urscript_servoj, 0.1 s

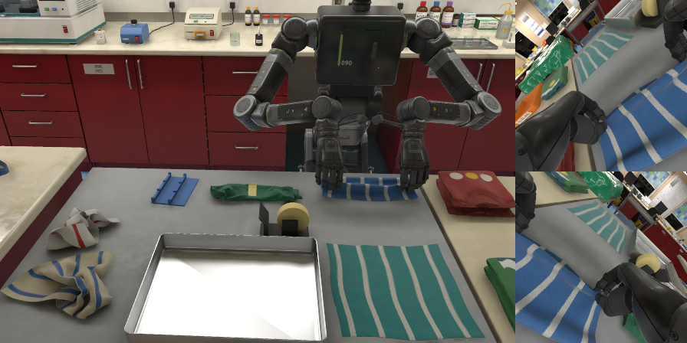R joints 44 29 -51 107 22 -85 49, 506 -110 835, 1 0 -100, 100 8 1, 0, tips 15 45 122, 24 55 125, 4 55 124, -12 50 122, -28 53 109. L joints 51 31 -62 108 25 -84 59, 501 96 835, 1 0 -100, -100 5 -1, 0, tips 16 -46 122, 21 -57 125, 3 -56 124, -12 -52 122, -28 -54 109. Torso joints 278. Base. Camera 1604 -273 1520, -86 -5 -51, -5 100 0
servoj([0.7696, 0.5008, -0.8860, 1.8751, 0.3875, -1.4813, 0.8530]) # right
rq_move(255) # right
set_thumb([0.015, 0.045, 0.122]) # right
set_index([0.024, 0.055, 0.125]) # right
set_middle([0.004, 0.055, 0.124]) # right
set_ring([-0.012, 0.050, 0.122]) # right
set_little([-0.028, 0.053, 0.109]) # right
servoj([0.8988, 0.5401, -1.0764, 1.8807, 0.4344, -1.4621, 1.0313]) # left
rq_move(255) # left
set_thumb([0.016, -0.046, 0.122]) # left
set_index([0.021, -0.057, 0.125]) # left
set_middle([0.003, -0.056, 0.124]) # left
set_ring([-0.012, -0.052, 0.122]) # left
set_little([-0.028, -0.054, 0.109]) # left
set_torso([0.278])
set_base([0.000, 0.000, 0.0000])

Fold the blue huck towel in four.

servoj([0.7777, 0.5049, -0.8780, 1.9015, 0.3987, -1.5106, 0.8553]) # right
rq_move(253) # right
set_thumb([0.020, 0.073, 0.106]) # right
set_index([0.020, 0.038, 0.117]) # right
set_middle([0.005, 0.046, 0.120]) # right
set_ring([-0.012, 0.051, 0.122]) # right
set_little([-0.027, 0.053, 0.109]) # right
servoj([0.9087, 0.5422, -1.0676, 1.9034, 0.4473, -1.4903, 1.0322]) # left
set_thumb([0.020, -0.074, 0.106]) # left
set_index([0.020, -0.038, 0.116]) # left
set_middle([0.004, -0.048, 0.121]) # left
set_base([0.000, 0.000, 0.0001])
